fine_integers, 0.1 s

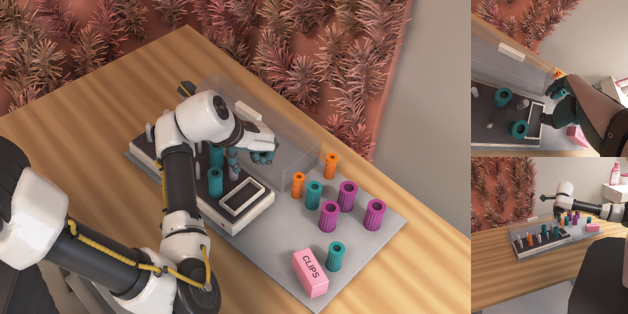R 398 -482 952, -1 0 -100, 56 -83 -1, 40, tips 15 19 125, 24 74 126, 6 74 125, -10 40 63, -21 38 57. Base. Camera -393 -491 1875, 66 3 -75, 5 -100 1
39836,-48154,95221,-29963,-9264,92,4037,1522,1889,12458,2366,7435,12593,644,7417,12519,-978,3989,6286,-2126,3803,5710,0,0,0

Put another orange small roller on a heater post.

40797,-53270,94443,-29994,-9265,44,4021,1538,1899,12460,2361,7427,12595,647,7402,12516,-978,3989,6486,-2095,3791,5752,18,4,6
